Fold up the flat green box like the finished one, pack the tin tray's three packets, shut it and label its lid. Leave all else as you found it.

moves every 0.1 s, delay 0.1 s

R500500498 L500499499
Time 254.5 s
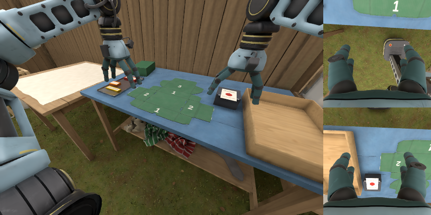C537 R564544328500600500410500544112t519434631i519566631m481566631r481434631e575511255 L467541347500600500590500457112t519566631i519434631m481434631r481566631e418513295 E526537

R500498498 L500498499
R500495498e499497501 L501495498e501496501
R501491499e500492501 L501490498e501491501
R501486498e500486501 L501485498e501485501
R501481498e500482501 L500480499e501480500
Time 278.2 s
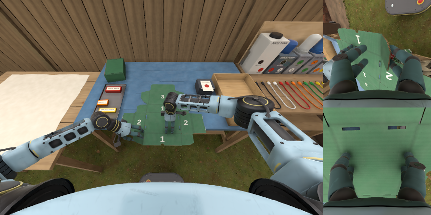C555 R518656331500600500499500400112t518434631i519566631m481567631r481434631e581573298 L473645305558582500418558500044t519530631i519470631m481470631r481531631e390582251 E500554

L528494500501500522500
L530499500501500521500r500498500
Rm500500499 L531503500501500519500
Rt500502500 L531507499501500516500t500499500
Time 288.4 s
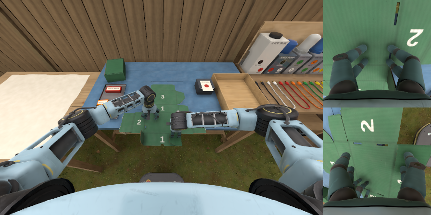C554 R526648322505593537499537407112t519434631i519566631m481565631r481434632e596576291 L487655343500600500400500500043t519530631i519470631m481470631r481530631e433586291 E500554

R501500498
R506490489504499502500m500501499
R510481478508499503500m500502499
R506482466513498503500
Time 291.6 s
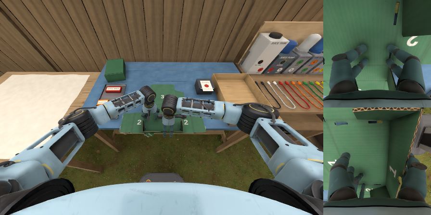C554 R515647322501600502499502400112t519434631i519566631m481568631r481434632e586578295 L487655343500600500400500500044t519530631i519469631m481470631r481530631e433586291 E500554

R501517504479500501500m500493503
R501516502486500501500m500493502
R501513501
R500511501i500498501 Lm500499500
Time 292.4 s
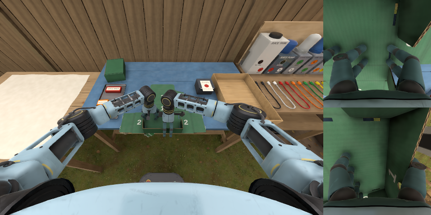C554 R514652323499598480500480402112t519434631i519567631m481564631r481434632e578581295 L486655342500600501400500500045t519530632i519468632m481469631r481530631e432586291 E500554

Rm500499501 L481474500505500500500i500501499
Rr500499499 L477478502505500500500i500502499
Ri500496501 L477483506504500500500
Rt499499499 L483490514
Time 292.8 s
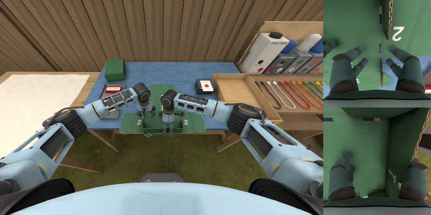C554 R515652323500598480499480402112t519434631i519567631m481566631r481435631e578581295 L480646342500600507400500501045t519530632i519469631m481470631r481530631e424584289 E500554

Ri500496502 L490495523501500500500
Rr500499500 L496498531
Rm500497502 L500499533
Ri500496502 L501500523
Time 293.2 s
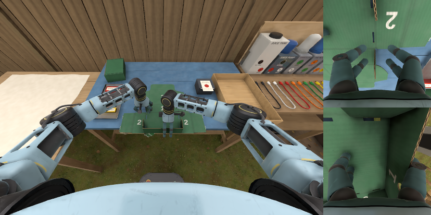C554 R515653323500598480499480402112t518434631i519567631m481567631r481434631e578581295 L476644350500600509400500501044t519530632i519470631m481470631r481530631e423582290 E500554

L501500512
Rm500495502r500498500
Rt500499500
Rr500498499
R501507500499500499500
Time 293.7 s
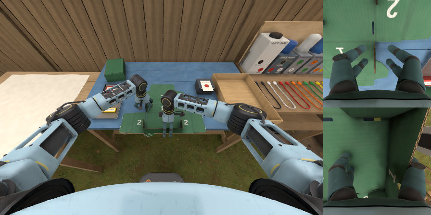C554 R515652323499598480499480402112t518434631i519566631m481566631r481434632e579581295 L477644355500600509400500501044t519530632i519470631m481470631r481530631e428580292 E500554

hold
Rr500498499 L500501500
Ri500497501
Rt501500500 L500501500
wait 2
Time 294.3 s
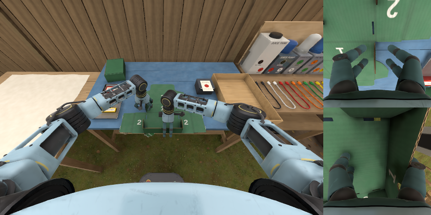C554 R514653323500598480499480402112t519434631i519565632m481566631r481434631e578581295 L477644355500600509400500501044t519530632i519470631m481470631r481530631e428580292 E500554

Rr500497499 Lm500511501r500490501
Ri500498500m500497501 Lm500518496r500482496
Lm500518496r500482496
Ri500499500 Lm500518494r500483494
Rt500501501 Lm500517493r500483493
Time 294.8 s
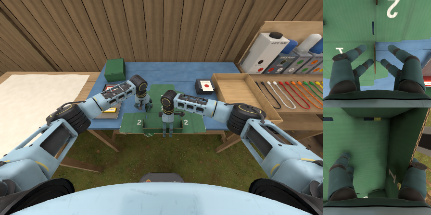C554 R514653323500598480499480402112t519434631i519564631m481566631r481434631e578581295 L477644355500600509400500501044t519530632i519470631m481486629r481514629e428581292 E500554

Lm500516492r500484492
Ri500500501 Lm500516491r500484491
hold
Ri500500501r500499500
hold
Ri500498501m500498501
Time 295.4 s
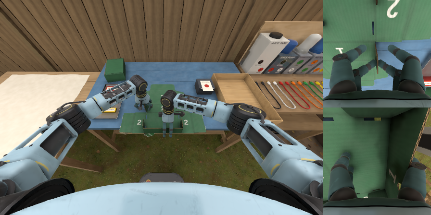C554 R514653323500598481499481402112t519434632i519567631m481566631r481433631e578581295 L477644355500600509400500501044t519530632i519470631m481493626r481507626e428581292 E500554

Rt499500500
Ri500497501r500501500
Rt499500499i500497501
Rt500500499i500497501
Ri500497501
L500499500
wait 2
R502508499r500501501 L500498497
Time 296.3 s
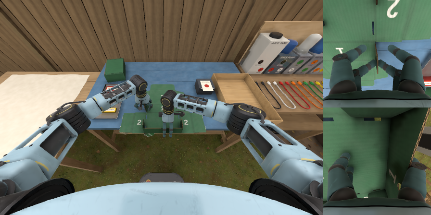C554 R514653323500598481499481402112t519434631i519566631m481566631r481433631e578581295 L477644355500600509400500501044t519530632i519470631m481493626r481507626e428581292 E500554

R502510499 L500497494
Rr500502501 L500495488499500500500
Rt500500501 L500495484498500500500
L500496481
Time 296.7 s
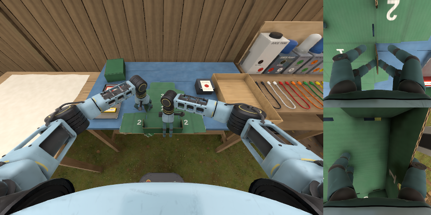C554 R514653323500598481499481402112t519434631i519566631m481566631r481433631e578581295 L477644353500600509400500501044t519530632i519470631m481493626r481507626e426581292 E500554

L499497479498500500500
Rt500499500 L499500478497500500500
L500502478e490501495
L500505478497500501500e491501495
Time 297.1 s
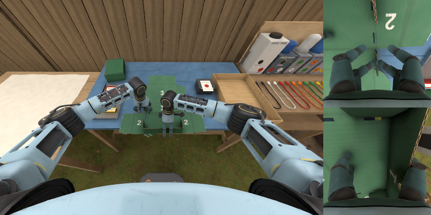C554 R514653323500598482499482402112t518435632i519566631m481566631r481434631e578581295 L476643346500600507400500501044t519530632i519470631m481493626r481507626e422582289 E500554

Rt500498499 L501507479497500501500
L501510480
L502512482497500500500
Rr500501500 L505514484497500500500
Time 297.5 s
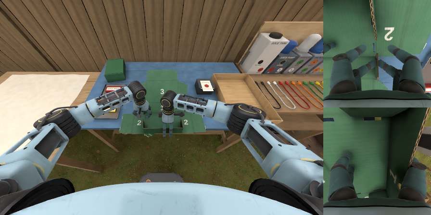C554 R514653323500598482499482402112t518435632i519566631m481566631r481434631e578581295 L477644340500600504400500501044t519530632i519470631m481493626r481507626e419582288 E500554

Rt500498499 L509514487497500500500
L513515490
L515515492497500500500
L511512495
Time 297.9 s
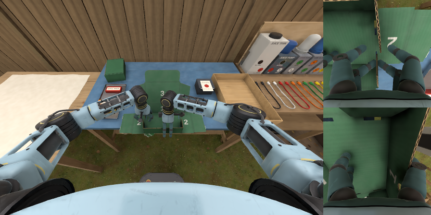C554 R514653323500598482499482402112t518434631i519566631m481566631r481434631e578581296 L479648335500600502400500500044t519530632i519470631m481494626r481507626e420584287 E500554

L506508498
hold
Rr500502501
hold
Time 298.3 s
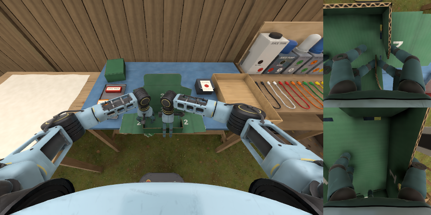C554 R514653323500598482499482402112t518434631i519566631m481566631r481433631e578581296 L482650334500600501400500500044t519530632i519470631m481493626r481507626e422586287 E500554

L501504500
L501508498
Rt501498500m500497502 L501511496
L500511497
